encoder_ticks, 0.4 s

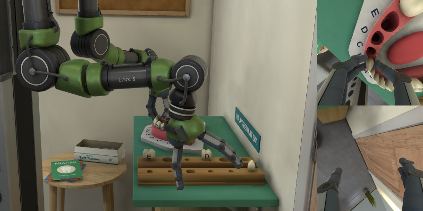R joints 6 -4 101 0 -107 0, 488 -263 169, 50 -5 -87, 86 -9 50, 126, tips 0 -75 146, 12 74 147, -12 74 147. L joints 63 -5 84 40 -87 78, 292 480 68, 0 -1 -100, 83 -55 1, 14, tips 0 17 145, 12 -14 146, -12 -14 147. Torso joints 845. Base. Camera 473 -1195 581, -10 96 -27, 99 11 2
2117,2007,3199,2047,825,2044,126,0,-75,146,12,74,147,-12,74,147,2769,1994,3008,2506,1059,2940,14,0,17,145,12,-14,146,-12,-14,147,845,0,0,2048

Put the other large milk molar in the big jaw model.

2117,2007,3199,2047,825,2044,126,0,-75,146,12,74,147,-12,74,147,2762,1974,3092,2504,1006,2979,25,0,22,145,12,-21,147,-12,-22,147,845,0,0,2048
